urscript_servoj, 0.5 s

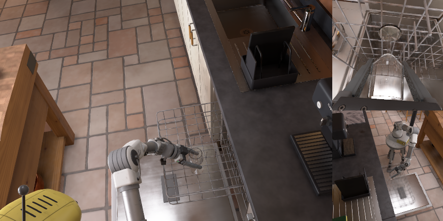R joints -53 60 -22 90 -44 39 123, 562 208 99, 50 -50 -71, 71 71 -1, 68. Torso joints 75. Camera -34 -260 1386, 45 47 -76, 61 -78 -12
servoj([-0.9312, 1.0385, -0.3852, 1.5679, -0.7739, 0.6827, 2.1552])
rq_move(39)
set_torso([0.075])

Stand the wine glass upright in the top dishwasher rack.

servoj([-0.9326, 1.0632, -0.3878, 1.5588, -0.7738, 0.6724, 2.1684])
rq_move(51)
